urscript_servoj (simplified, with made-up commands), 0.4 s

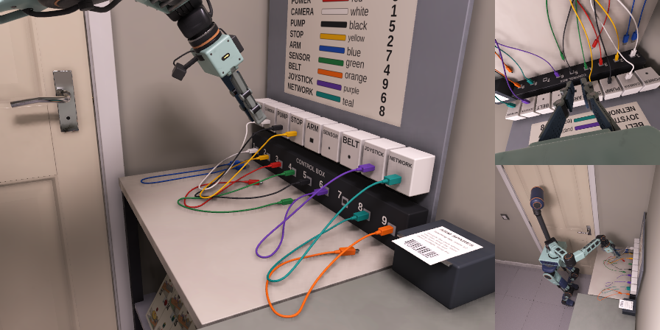R joints 45 75 89 105 -108 69 68, 665 62 210, 57 0 -82, 1 100 0, 18. Torso joints 394. Base. Camera 249 -744 405, 42 84 -33, 90 -44 1
servoj([0.7854, 1.3034, 1.5466, 1.8400, -1.8782, 1.2010, 1.1802])
rq_move(222)
set_torso([0.394])
set_base([0.000, 0.000, 0.0000])

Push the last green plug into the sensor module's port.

servoj([0.8085, 1.3878, 1.4555, 1.8348, -1.9959, 1.1281, 1.1971])
rq_move(255)
